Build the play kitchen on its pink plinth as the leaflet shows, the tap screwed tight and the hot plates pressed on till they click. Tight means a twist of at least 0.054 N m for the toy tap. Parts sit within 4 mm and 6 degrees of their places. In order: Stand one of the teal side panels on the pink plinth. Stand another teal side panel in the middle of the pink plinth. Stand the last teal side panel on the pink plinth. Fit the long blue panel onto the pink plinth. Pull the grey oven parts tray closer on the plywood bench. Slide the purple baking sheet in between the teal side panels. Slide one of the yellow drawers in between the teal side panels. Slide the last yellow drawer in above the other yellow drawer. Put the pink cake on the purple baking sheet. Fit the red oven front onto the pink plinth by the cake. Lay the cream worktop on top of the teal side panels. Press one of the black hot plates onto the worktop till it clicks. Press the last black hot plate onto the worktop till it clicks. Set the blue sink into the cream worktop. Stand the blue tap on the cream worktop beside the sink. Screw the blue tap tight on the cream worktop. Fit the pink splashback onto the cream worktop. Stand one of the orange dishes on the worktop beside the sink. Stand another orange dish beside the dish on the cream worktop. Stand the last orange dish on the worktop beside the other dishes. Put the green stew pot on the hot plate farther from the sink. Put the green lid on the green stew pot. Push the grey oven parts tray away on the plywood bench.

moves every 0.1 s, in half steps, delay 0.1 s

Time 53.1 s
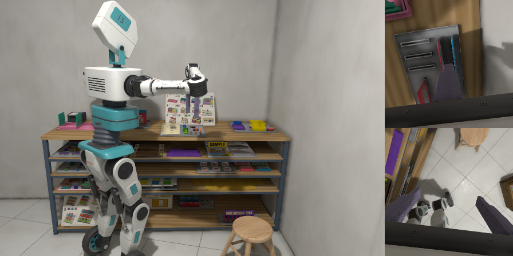C515 R503580641500600500536500407128e509530568 L356596811500600499493501600001e315534747

L547534520
L536526514
L522516509
L510508504
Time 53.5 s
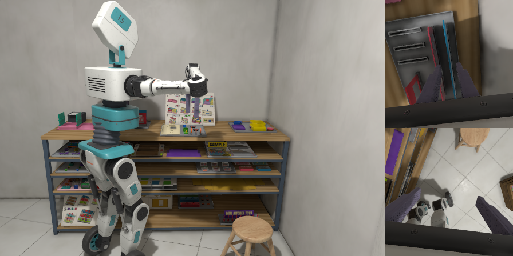C515 R503580641500600500536500407128e509530568 L365602815500600499493501600034e325537751

hold
hold
hold
L501510501
L501522501501500501500
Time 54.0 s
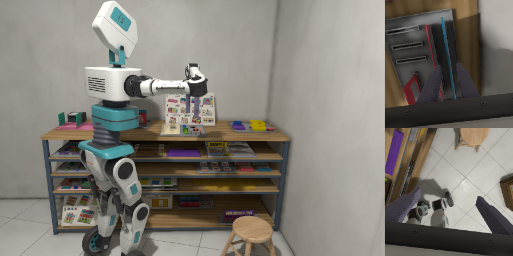C515 R503580641500600500536500407128e509530568 L365603815500600500493500600034e326537751

L503540500
L503550500501500499500
L501542501501500499500
L501528501
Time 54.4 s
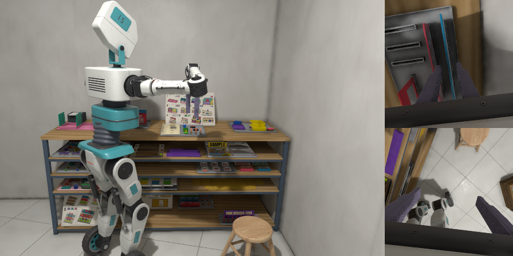C515 R503580641500600500536500407128e509530568 L366611815500600500493500600034e326540751

L501514501
L500504500
hold
L500500500500500500466
L500500500
